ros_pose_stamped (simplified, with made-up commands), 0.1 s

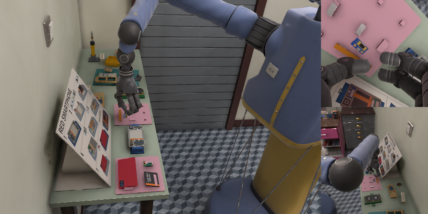R 696 -296 57, 0 7 -100, -36 93 7, 13, tips 0 -18 159, 15 17 160, -15 17 160. Camera 998 708 800, -35 -75 -56, -92 38 7
pose: {position: {x: 0.6962, y: -0.2963, z: 0.0567}, orientation: {x: -0.181, y: 0.983, z: 0.035, w: 0.008}}
gripper: {position: 0.0126}
thumb: {thumb_x: 0.0000, thumb_y: -0.0182, thumb_z: 0.1588}
index: {index_x: 0.0152, index_y: 0.0171, index_z: 0.1604}
middle: {middle_x: -0.0152, middle_y: 0.0167, middle_z: 0.1602}

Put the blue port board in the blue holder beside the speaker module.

pose: {position: {x: 0.6928, y: -0.3273, z: 0.0392}, orientation: {x: -0.074, y: 0.997, z: 0.034, w: 0.016}}
gripper: {position: 0.0129}
thumb: {thumb_x: 0.0000, thumb_y: -0.0183, thumb_z: 0.1587}
index: {index_x: 0.0152, index_y: 0.0173, index_z: 0.1603}
middle: {middle_x: -0.0152, middle_y: 0.0168, middle_z: 0.1601}
